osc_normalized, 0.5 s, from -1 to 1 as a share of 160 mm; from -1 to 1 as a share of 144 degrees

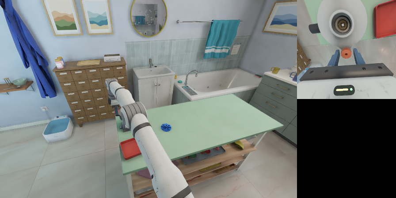R 782 207 997, -1 0 -100, -100 -5 1, 42. Camera 11 131 1598, 81 -18 -55, -21 -98 0

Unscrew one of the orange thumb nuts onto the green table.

[0.001, -0.002, 0.004, -0.005, -0.001, -0.404, 0.23]
